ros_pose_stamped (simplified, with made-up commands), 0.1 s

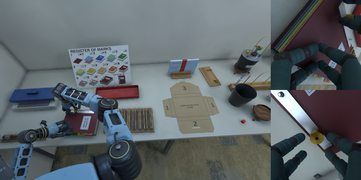R 587 -82 69, 8 2 -100, -35 94 -1, 35, tips 18 -26 131, 19 26 131, -19 25 131, -19 -25 131. L 485 -12 55, 20 -66 -73, 20 -70 69, 0, tips 19 10 131, 19 -3 126, -19 -2 126, -19 10 131. Base. Camera -30 -237 909, 52 -26 -81, -48 -87 -3
right_pose: {position: {x: 0.5869, y: -0.0822, z: 0.0685}, orientation: {x: -0.180, y: 0.983, z: 0.004, w: 0.042}}
right_gripper: {position: 0.0353}
right_thumb: {thumb_x: 0.0182, thumb_y: -0.0258, thumb_z: 0.1311}
right_index: {index_x: 0.0186, index_y: 0.0258, index_z: 0.1310}
right_middle: {middle_x: -0.0186, middle_y: 0.0253, middle_z: 0.1310}
right_ring: {ring_x: -0.0186, ring_y: -0.0253, ring_z: 0.1310}
left_pose: {position: {x: 0.4846, y: -0.0125, z: 0.0550}, orientation: {x: 0.920, y: 0.134, z: 0.056, w: 0.365}}
left_gripper: {position: 0.0000}
left_thumb: {thumb_x: 0.0186, thumb_y: 0.0095, thumb_z: 0.1307}
left_index: {index_x: 0.0186, index_y: -0.0026, index_z: 0.1256}
left_middle: {middle_x: -0.0186, middle_y: -0.0020, middle_z: 0.1261}
left_ring: {ring_x: -0.0186, ring_y: 0.0102, ring_z: 0.1310}
base: {forward: 0.0000, left: 0.0000, turn_left: 0.000}

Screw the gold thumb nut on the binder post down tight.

right_pose: {position: {x: 0.5808, y: -0.0732, z: 0.0679}, orientation: {x: -0.490, y: 0.871, z: 0.018, w: 0.038}}
right_gripper: {position: 0.0352}
right_thumb: {thumb_x: 0.0182, thumb_y: -0.0256, thumb_z: 0.1310}
right_index: {index_x: 0.0186, index_y: 0.0254, index_z: 0.1309}
right_middle: {middle_x: -0.0186, middle_y: 0.0256, middle_z: 0.1311}
right_ring: {ring_x: -0.0186, ring_y: -0.0254, ring_z: 0.1310}
left_pose: {position: {x: 0.4843, y: -0.0132, z: 0.0486}, orientation: {x: 0.919, y: 0.134, z: 0.053, w: 0.367}}
left_gripper: {position: 0.0003}
left_thumb: {thumb_x: 0.0185, thumb_y: 0.0075, thumb_z: 0.1299}
left_index: {index_x: 0.0186, index_y: -0.0093, index_z: 0.1288}
left_middle: {middle_x: -0.0186, middle_y: -0.0080, middle_z: 0.1291}
left_ring: {ring_x: -0.0186, ring_y: 0.0066, ring_z: 0.1294}
base: {forward: 0.0000, left: -0.0001, turn_left: 0.000}
